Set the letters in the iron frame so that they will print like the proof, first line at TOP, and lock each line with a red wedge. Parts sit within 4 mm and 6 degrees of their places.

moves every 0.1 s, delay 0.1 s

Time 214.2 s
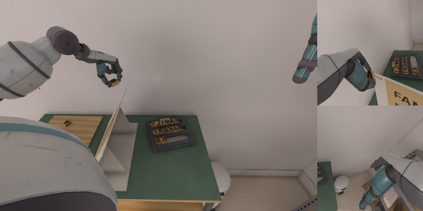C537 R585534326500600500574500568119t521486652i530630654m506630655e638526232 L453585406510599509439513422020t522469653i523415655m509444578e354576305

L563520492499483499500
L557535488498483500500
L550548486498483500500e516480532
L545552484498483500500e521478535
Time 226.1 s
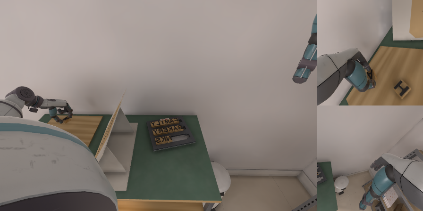C537 R585534326500600500574500568119t521486652i530630654m506630655e638525231 L360653417501600503441503420019t521471653i523416655m509445582e357601285

L552456496501520499500t501486497i501514497m500499497e496486509
L556458495501521498500t501487498i501513497
L557458495502521498500t502489498i502512497
L557458495502521498500t501490498i501511497
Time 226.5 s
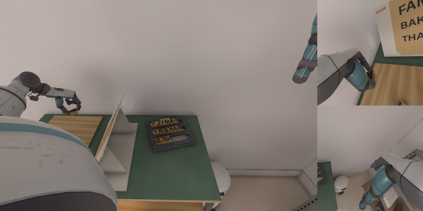C537 R585534326500600500574500568119t521486652i530630654m506630655e638526231 L380636416502600505421504438020t521471653i523416655m509444579e355596288

L557458495502521498500t501490498i501510498
L558458496502521498500
L558458495502521499500t501488498e504486527
L557458495503521499500e505484529
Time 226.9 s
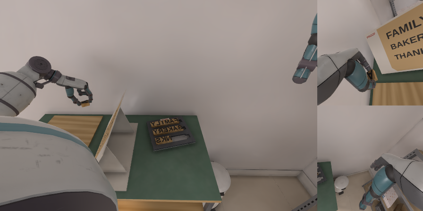C537 R585534326500600500574500568119t521486652i530630654m506630655e638526231 L403619414505600507407507463021t522471653i523416655m509444579e356593296

L557458495503521499500e507483532
L557458496503521499500t501490498e510484535
L558458496502521499500e512481538
L558459496502521500500t500492499i501509498e514476541
